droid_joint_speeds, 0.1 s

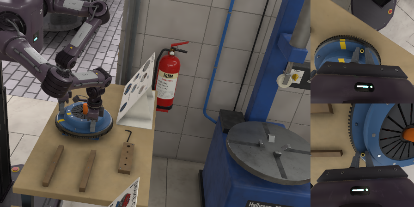R joints 69 31 -96 94 -74 -20 147, 428 -108 82, 0 0 -100, -7 100 0, 16. L joints 94 -5 -131 115 -50 -12 -131, 250 -4 83, -1 0 -100, -42 91 0, 17. Torso joints 842. Base. Camera 644 -1544 1119, 3 86 -51, 99 5 15

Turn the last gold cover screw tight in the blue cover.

[0.37, 0.05, -0.25, 0.18, 0.02, 0.26, -0.60, 0.85, 0.03, 0.13, 0.25, 0.19, -0.26, 0.00, 0.87, 0.85, -0.034, 0.000, 0.000, 0.00]
